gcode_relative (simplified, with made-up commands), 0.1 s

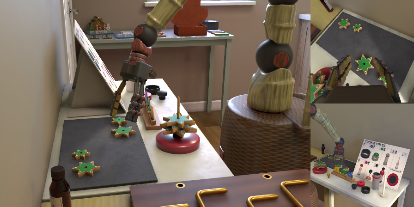R 578 110 81, 30 39 -87, 66 -74 -10, 78. Camera 563 1211 512, -8 -94 -34, -100 8 0

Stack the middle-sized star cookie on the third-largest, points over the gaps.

G91 G1 X-0.1 Y-0.6 Z-6.6
